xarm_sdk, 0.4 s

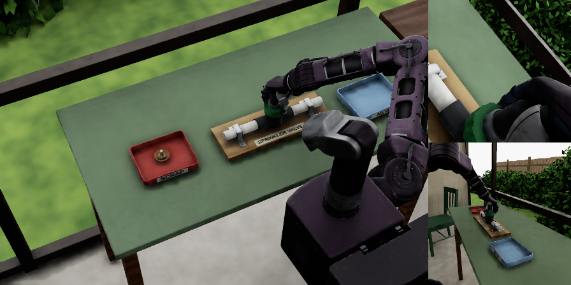R 543 -195 94, -1 0 -100, 98 18 -1, 54, tips 11 6 104, 17 73 105, 3 72 105, -11 67 102, -23 68 92. Base. Camera -408 508 1388, 55 -30 -78, -49 -87 -2
arm.set_servo_cartesian([543.0, -195.2, 94.5, -179.3, -0.1, 100.2])
arm.set_gripper_position(566)
arm.move_thumb(10.7, 6.4, 104.4)
arm.move_index(17.3, 73.3, 105.4)
arm.move_middle(2.8, 72.0, 105.1)
arm.move_ring(-10.6, 66.6, 102.1)
arm.move_little(-22.9, 68.2, 92.0)
base.move(0.0, 0.0, 0.0)

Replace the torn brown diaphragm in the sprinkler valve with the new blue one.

arm.set_servo_cartesian([544.3, -193.1, 94.9, -179.7, 0.3, 53.3])
arm.set_gripper_position(403)
arm.move_thumb(17.7, 29.8, 101.4)
arm.move_index(17.2, 60.4, 104.8)
arm.move_middle(3.4, 63.6, 104.3)
arm.move_ring(-10.6, 66.4, 102.1)
arm.move_little(-22.8, 68.5, 91.5)
base.move(-0.1, -0.1, 0.0)
